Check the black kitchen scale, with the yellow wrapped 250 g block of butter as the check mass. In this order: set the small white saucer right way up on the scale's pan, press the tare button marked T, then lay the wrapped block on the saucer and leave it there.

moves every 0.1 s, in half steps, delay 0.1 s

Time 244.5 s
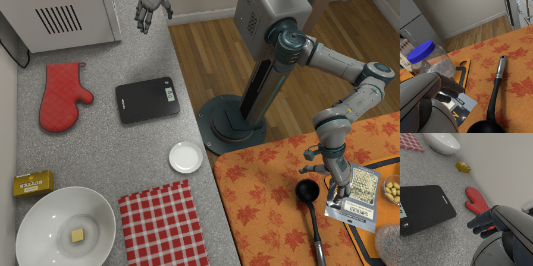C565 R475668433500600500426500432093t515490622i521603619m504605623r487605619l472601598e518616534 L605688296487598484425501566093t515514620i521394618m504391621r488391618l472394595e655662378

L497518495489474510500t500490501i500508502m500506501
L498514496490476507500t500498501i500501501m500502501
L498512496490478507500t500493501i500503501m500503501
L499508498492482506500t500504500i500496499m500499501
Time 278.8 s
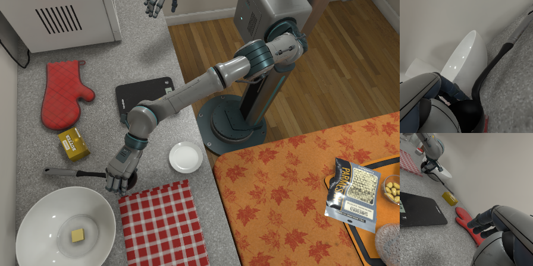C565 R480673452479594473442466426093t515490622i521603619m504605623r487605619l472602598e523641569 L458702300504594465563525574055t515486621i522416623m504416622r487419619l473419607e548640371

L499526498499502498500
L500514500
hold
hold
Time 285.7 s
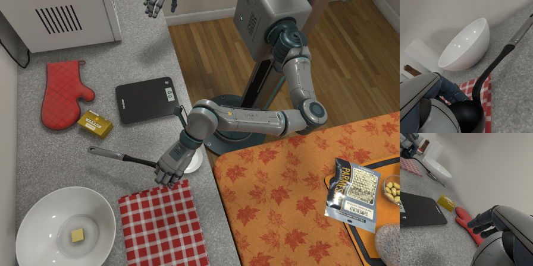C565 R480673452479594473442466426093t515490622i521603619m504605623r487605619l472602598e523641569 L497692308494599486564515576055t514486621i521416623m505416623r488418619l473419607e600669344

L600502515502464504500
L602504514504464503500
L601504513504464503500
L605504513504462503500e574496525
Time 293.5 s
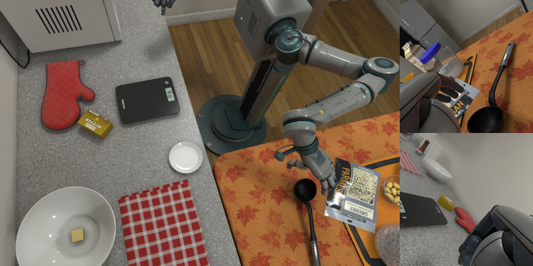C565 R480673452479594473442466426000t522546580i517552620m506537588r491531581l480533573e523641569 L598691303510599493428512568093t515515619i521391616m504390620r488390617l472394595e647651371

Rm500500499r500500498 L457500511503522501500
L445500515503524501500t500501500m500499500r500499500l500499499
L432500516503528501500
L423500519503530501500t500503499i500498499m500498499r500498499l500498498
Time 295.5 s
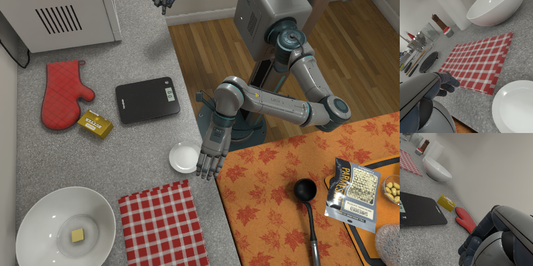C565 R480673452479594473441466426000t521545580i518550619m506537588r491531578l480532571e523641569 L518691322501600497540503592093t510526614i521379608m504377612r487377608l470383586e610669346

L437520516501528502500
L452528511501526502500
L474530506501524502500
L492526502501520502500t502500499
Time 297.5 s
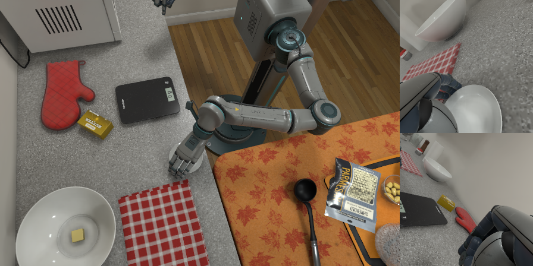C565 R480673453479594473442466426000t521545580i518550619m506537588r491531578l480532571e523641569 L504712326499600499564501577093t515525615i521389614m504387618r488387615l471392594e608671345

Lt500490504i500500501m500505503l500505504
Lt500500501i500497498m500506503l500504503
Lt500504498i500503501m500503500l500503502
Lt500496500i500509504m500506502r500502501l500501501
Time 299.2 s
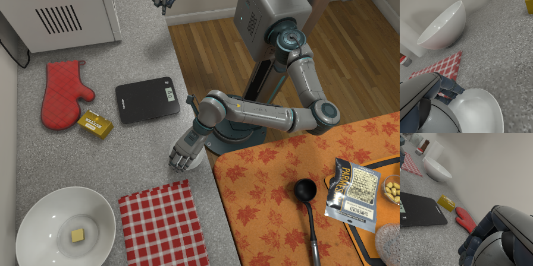C565 R480673452479594473442466426000t521545580i518550619m506537588r491531578l480532571e523641569 L502703329499600499569501572093t515518618i521395618m504394622r487395619l472403601e604671345

L438476580500522500500e435514497
L436492585500522500500e429518500
L435500588500524500500e428518503
L436498585500524500500e430514506
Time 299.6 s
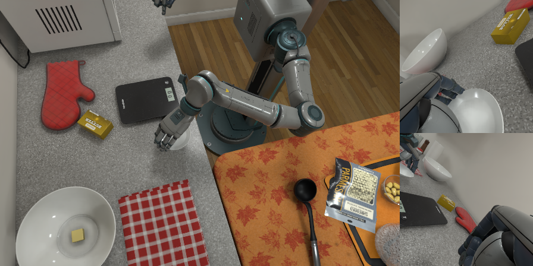C565 R480673452479594473441466426000t521545580i518550619m506537588r491531578l480532571e523641569 L489698346499600499580501559093t515518618i521395618m504394622r487395619l472403601e590674344

L437500587500524500500e425512511
L436500585500524500500e425510515
L436502585500524500500e423510520
L440502583501520502500e431512523
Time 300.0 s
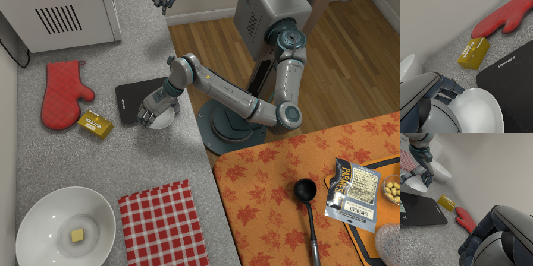C565 R480673452479594473441466426000t521545580i518550619m506537588r491531578l480532571e523641569 L475698365500600499590501544093t515518618i521395618m504394622r487395619l472403601e573677347

L449506575501518502500e439508524
L454512563500516500500t498497501i500506502m500503501r500501500e447510525
L468518541500510500500
L482522524
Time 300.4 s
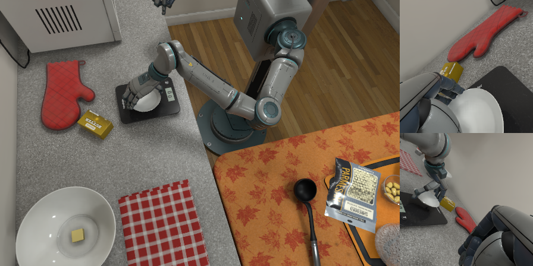C565 R480673453479594473442466426000t521545580i518550619m506537588r491531578l480532571e523641569 L463700380500600499595501531093t515518618i521395618m504394622r487395619l472403601e562679352

L494514507
L501504502
hold
hold
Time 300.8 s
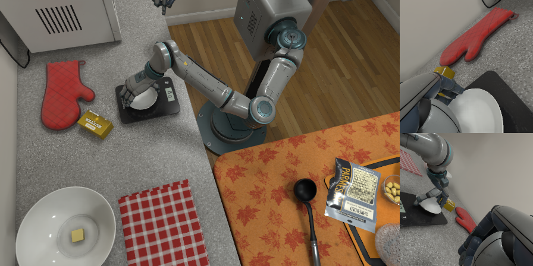C565 R480673452479594473442466426000t521545580i518550619m506537588r491531578l480532571e523641569 L462703381499600500595501531093t514518618i522395618m504394622r487396619l472403601e561680353

L497510499
L496520500
L496522500
L496520500t501497501i500505502m500502500r500501500
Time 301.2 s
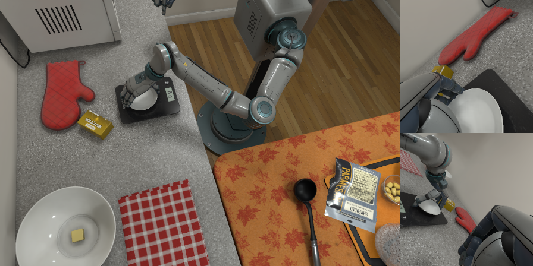C565 R480673452479594473442466426000t521545580i518550619m506537588r491531578l480532571e523641569 L461705381499600500595501531093t514518618i522395618m504394622r487396619l472403601e561681353

Lt500499500i500502500m500501500
Lt499501499i500499499m500499499r500500501l500499499
Lt500503498i500497498m500497498r500496499l500497498
Lt500506497i500495497m500495497r500496498l500494497
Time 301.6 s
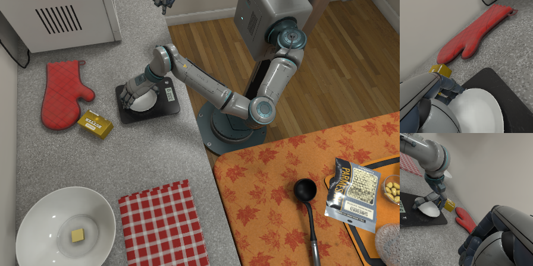C565 R480673453479594473442466426000t521545580i518550619m506537588r491531578l480532571e523641569 L461707382499600500595501531093t515519617i522394617m504393621r487395620l471403600e561681353

Lt500511494i499489492m500486490r500481486l499484489
Lt500509493i499489492m501485490r500484488l499486489
Lt500502497i500490493m501488492r500489491l500490492
R501504488 L500490500m500495497l500495495
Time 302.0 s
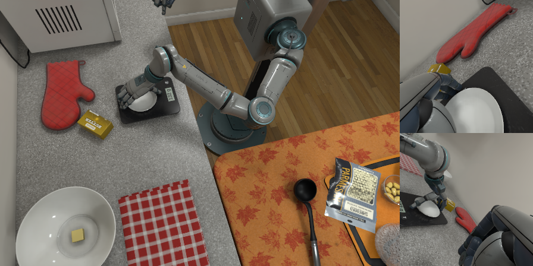C565 R480673452479594473442466426000t521545580i518550619m506537588r491531578l480532571e523641569 L461707381499600500595501531093t515531611i521382610m504379612r487378608l471387590e561681353

R501508473503500496500 L498476501t500498500m500499500l500496496
R500514453505500496500 L494460496502494504500e491494504
R502518433505500497500 L489448492505486506500t501500500i500501501m500501501r500501501l500501501
R504524419505500497500 L477444480506480508500t500497504i500505504m500505504r500505504l501504504
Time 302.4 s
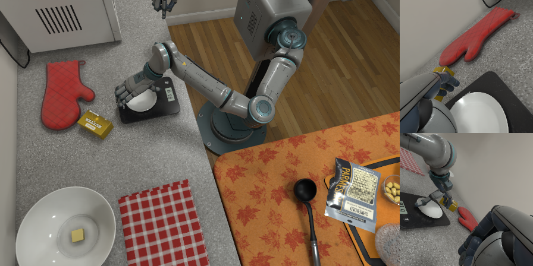C565 R480675445481595476441469426000t521545580i518550619m506537588r491531578l480532571e519632559 L460701381497600501594502534093t515528611i521379607m504376611r487377607l470383585e559679353

R504526410505500496500 L459448464507476510500t500495505m500506505l501504504
R504530405504500494500 L442462456508472512500i500506504r500505504l501504504
R504530405505500496500 L435482451508470512500t500496502i500507504m500506504r500506504l500505505e461494525
R502532406505500496500 L432494450509470514500t500492504m500506504r500506504e460500528
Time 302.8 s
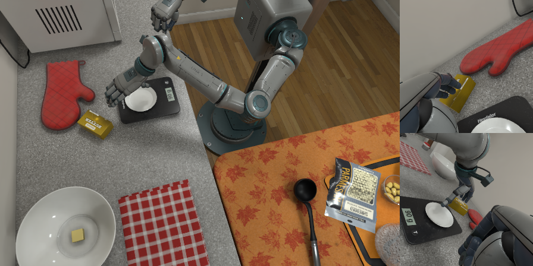C565 R482681425484597480440475424000t521545580i518550619m506537588r491531578l480532571e511624537 L450691373490599505585506552093t515524616i521385612m504382615r487382612l472388590e553675357

R502534409505500496500 L432498448507468514500t500491503i500505503m500507504r500507504l500505504e465500529
R503546417505500496500 L433500447507468514500t500492503i500510506m500511505r500511505l500509506e462496533
R502562428505500496500 L432504448508468516500t500494503m500506503r500506503l500509506e458492537
R499570452505500496500 L436508453507470514500t500494503i500505503m500504503r500505502e458492542
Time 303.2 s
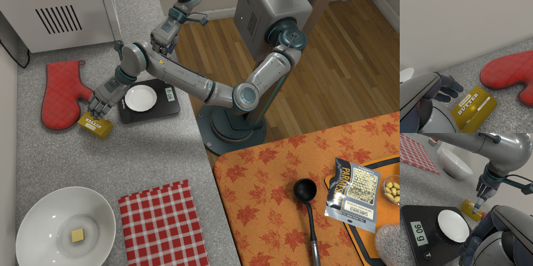C565 R483691406488598485439481423000t521545580i518550619m506537588r491531578l480532571e506625515 L435690362479597508570509571093t515514620i521394618m504393621r488393618l471397597e543674365

R499568474503500496500 L446508459506472513500t500493501i500504501m500503501r500504501
R499556489503500496500 L460512470506474513500t500497501m500504501r500504501
R499540498503500496500 L475514481506476513500t500499500m500504500
R500524500 L489514490502484510500i500499500
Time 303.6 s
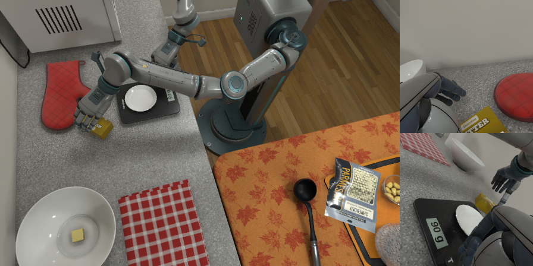C565 R483704401491599488439485423000t521545580i518550619m506537588r491531578l480532571e503629508 L424692354468594509553510584093t515507622i521400620m504397623r488398619l471401600e537672372

L496508497500494504500t500498500
hold
Li500498499m500501500
L500500500i500501500m499500500
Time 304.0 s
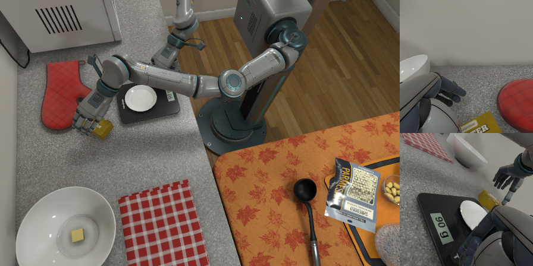C565 R483706401491599488439486422000t521545580i518550619m506537588r491531578l480532571e503630508 L423694353465593508548511587092t515506622i521398619m504399623r488398619l471401600e537673372

R500502500502500499500 Lt500497500m500501500
R500508500 Lt500492501i500504501m500502500
R500512500 Lt500488502i500506502m500504501
R500512500 Lt500503499i500500501m500499500
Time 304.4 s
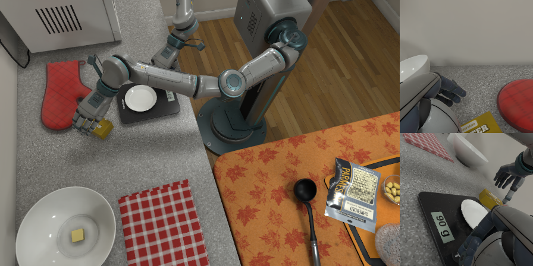C565 R483708401492599489439486422000t521545580i518550619m506537588r491531578l480532571e503630507 L423694353465593508548511587082t515499623i521402621m504401623r488398619l471401600e537673372

R500512500 Lt500507499
R501512502
R501514502
R500500500
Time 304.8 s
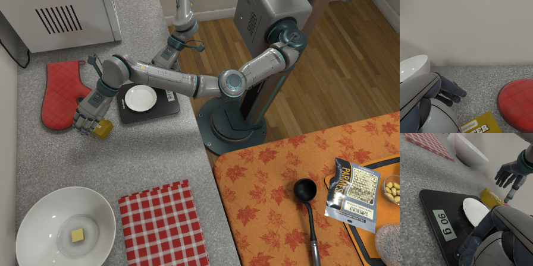C565 R483709401491599489439486422000t521545580i518550619m506537588r491531578l480532571e502631507 L423694353465593508548511587090t515505622i521400620m504399623r488398619l471401600e537673372

hold
Ri500499500
Ri500499500
hold
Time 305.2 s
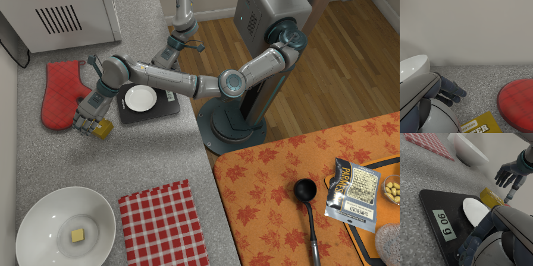C565 R483709401492599489439486422000t521545580i518550619m506537588r491531578l480532571e503630507 L423694353465593508548511587091t515506622i521400620m504399623r488398619l471401600e537673372

hold
R501480502 L502516499
R502454504 L504534500
R505432515 L506548499
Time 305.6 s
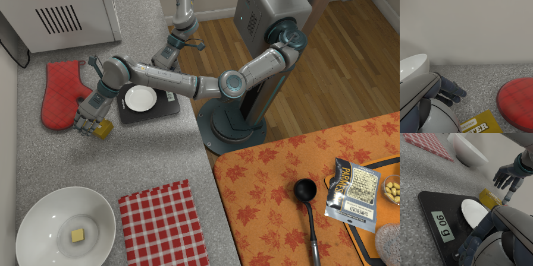C565 R483704402492599489439486422000t521545580i518550619m506537588r491531578l480532571e504628508 L423697353465593508548511587091t515506622i521400620m504399623r488398619l471401600e538674371

R510424531 L504552500
R516430552 L503544501
R521442569 L501532502t500495500i500505502m500506500r500506500l501504502
R523454573500500500500 L500518500t500489500i500511503m500512500r500512500l501509504
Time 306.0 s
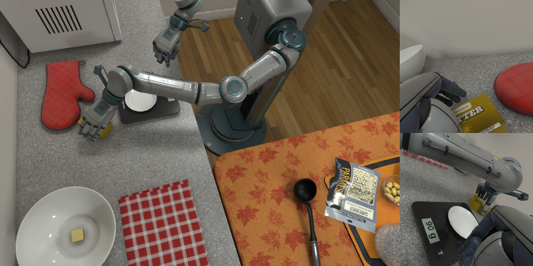C565 R486689412491599489438486422000t521545580i518550619m506537588r491531578l480532571e509622522 L424707353465593508548511587089t515505622i521401621m504400623r488400620l472402600e539678370

R521466568 Lt500489500i500511502m500512500r500511500l501509504
R516478552 Lt500489500i500512501m500512500r500511500l500509503
R511486537 Lt500491500i500513501m500512500r500511500l500509503
R504494518 Lt500492500i500507500m500511500r500511500l500498499
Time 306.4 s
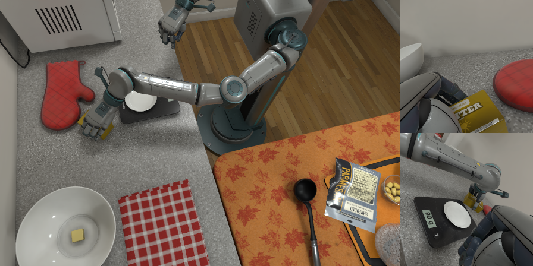C565 R490683424491599489438486423000t521545580i518550619m506537588r491531578l480532571e512622535 L424708353465593508548511587061t515493622i521416623m504416623r488415620l472413605e539678370

R501498506 L500500500t500499500i500503500m500499500r500506500l500496499
R500500500 Lt500488499i500506500m500498499l500498499
Lt500479498i499511500m500501499r500503500l500498499
Lt501477497i499512500m500504499
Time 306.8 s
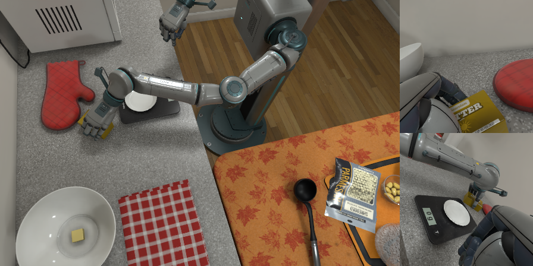C565 R490683425492599489438486422000t521545580i518550619m506537588r491531578l480532571e513622536 L424707353465593508548510587059t516492623i521417623m504418622r488420620l472410604e539678370

Lt501474495i499518499m500509499r500504499l500496499
Ll500496498
Lt501474495
L500498500m500506499l499500500
L500486500l500501500e499504503
L500468500500502500500
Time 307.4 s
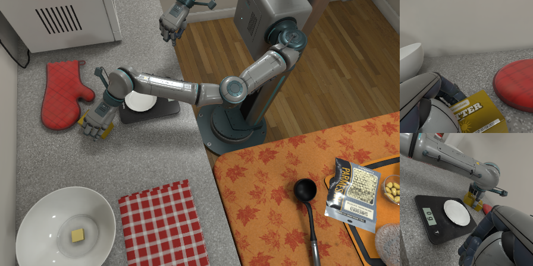C565 R490683425492599489438486422000t521545580i518550619m506537588r491531578l480532571e513622535 L424707353466594508548510587057t516492623i520418623m504420622r487421619l472406602e539678370

L508446507500504500500i500516499l500498499
L520430515500506500500l499491496
L541432532500508500500
L561446546500510500500e543500456
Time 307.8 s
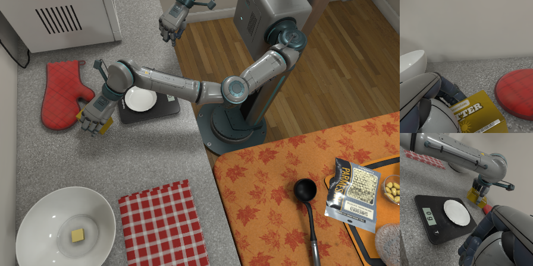C565 R490683425492599489438486422000t521545580i518550619m506537588r491531578l480532571e513622536 L427695355466593509551510585057t515492623i521418623m504420622r487420619l472401600e543675366

L574470554500510500500t500474495l500499500e551514454
L581488559502510499500
L584498562502510499500
L584500562502510499500
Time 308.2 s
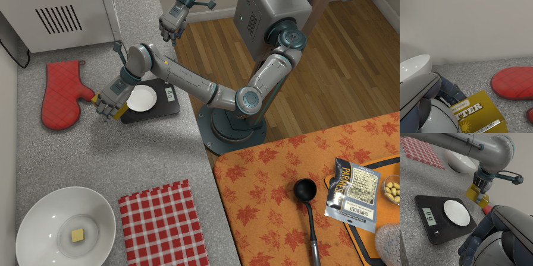C565 R490683424492599489438486422000t521545580i518550619m506537588r491531578l480532571e513622536 L443690367466593511557511581057t515492623i521419623m504420622r487420619l471398598e555677356

L577504557501508497500e544508475
L568510550501508497500
L546520536
L525524519
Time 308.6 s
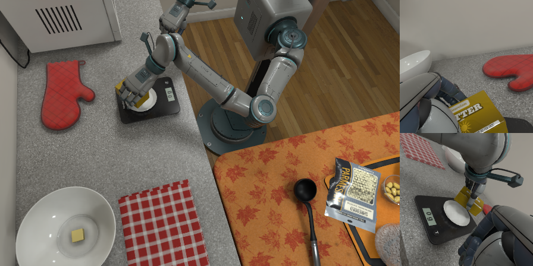C565 R490683425492599489438486423000t521545580i518550619m506537588r491531578l480532571e513621535 L459692379466593513562512578057t514492623i521419623m504420622r487420619l471398598e563678351

L511516508501502497500
hold
hold
hold
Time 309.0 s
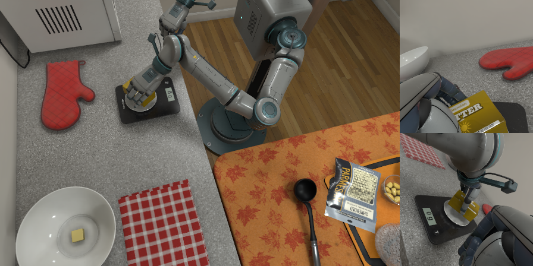C565 R490683425492599489438486422000t521545580i518550619m506537588r491531578l480532571e513621535 L461695381467593514563510577057t514492623i521419623m504420622r487420619l471398598e564679351

L502508504
L500518504
L499522503
L501518502t502480497i500512499m500505499r500503500l500501500
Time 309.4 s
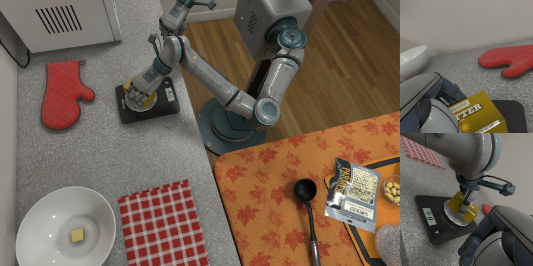C565 R490683425492599489438486422000t521545580i518550619m506537588r491531578l480532571e513621535 L461697381467594514563510577057t514492623i521419623m504420622r487420619l471398598e565679351

L501510502t500493500i500504500m500502500r500501500
L500500500t500501500i500499500m500499500r500499500l500499499
Lt500503500i500496500m500496500r500496500l500496498
Lt500504500i500495500m500494500r500494500l500494496
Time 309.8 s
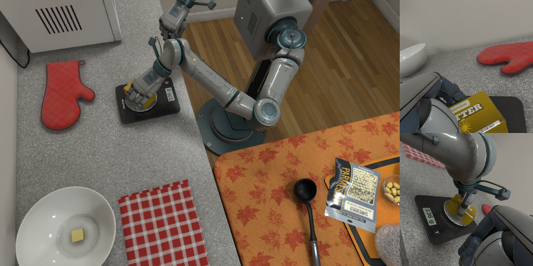C565 R490683425492599489438486422000t521545580i518550619m506537588r491531578l480532571e513621535 L461699381468594514563510577062t515494623i521417623m504418622r487419619l471398598e565680351

Lt500514499i500483497m500482500r500481500l500488491
Lt500511499l500492494
Lt501504499i500493499m500494500r500494500l500498498
L500490500t501502500i500496499m500494500r500494500l500499499
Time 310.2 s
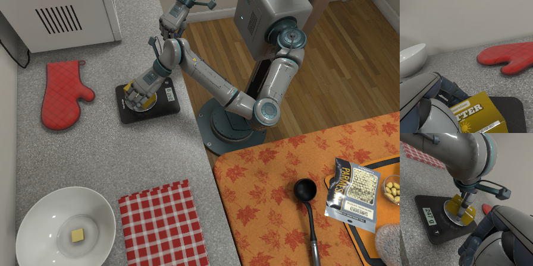C565 R490683425492599489438486422000t521545580i518550619m506537588r491531578l480532571e513621535 L461699381467594514563510577088t514506622i521402621m504402623r487402619l471388590e565680351

L500476500r500496500l500501501e495500503
L504454500t500503500i500496499m500494500r500494500l500501501
L509438500500500500500t500501500i500499500m500498500r500498500l500505504
L522424499t500503500i500497499m500497500
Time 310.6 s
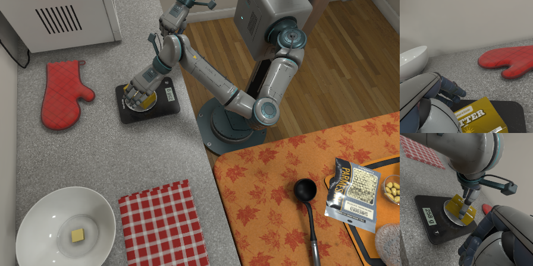C565 R490683425492599489438486423000t521545580i518550619m506537588r491531578l480532571e513621535 L461692382467593514563510577093t515507622i521399620m504398623r487397620l472389592e564677351

L539422499r500498500l500506504e512472492
L555430499l500506504
L561448498r500498500l500506504
L555462499l500501501
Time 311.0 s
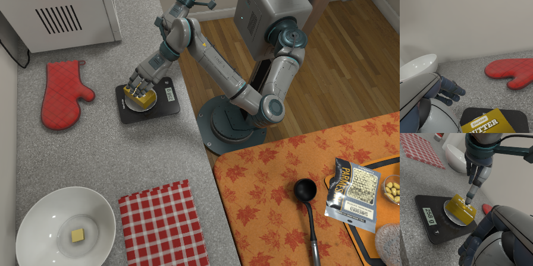C565 R490683425492599489438486422000t521545580i518550619m506537588r491531578l480532571e513621535 L471676381467593514563511577093t515510622i521396619m503395623r487395620l472397597e569671349

L542474500l500501501
L524486500
hold
hold
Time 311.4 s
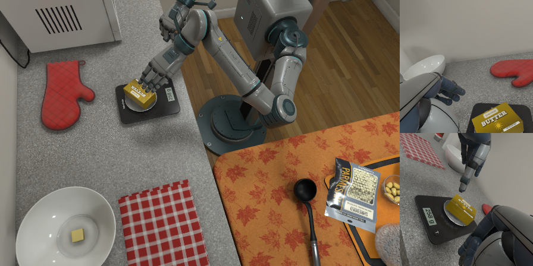C565 R490683425492599489438486422000t521545580i518550619m506537588r491531578l480532571e513621535 L479672381467593513563511577093t515510622i521396619m503395623r487394620l472398598e573669347

hold
hold
hold
hold
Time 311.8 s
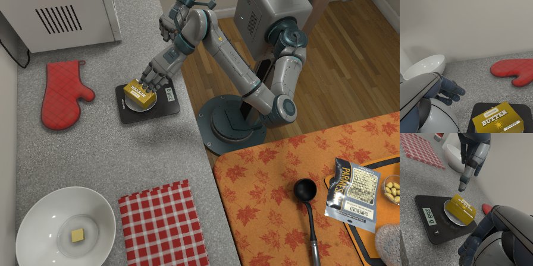C565 R490683425492599489438486423000t521545580i518550619m506537588r491531578l480532571e513621535 L478672381467594514563511577093t515510622i521396619m503395623r487394620l472399598e573669347

hold
hold
hold
hold
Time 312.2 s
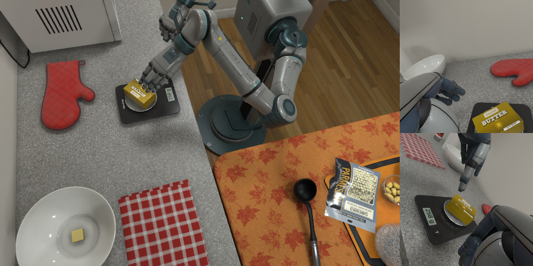C565 R490683425492599489438486422000t521545580i518550619m506537588r491531578l480532571e513621535 L478672381467594514563511577093t515510622i521396619m503395623r487394620l472399598e573669347

hold
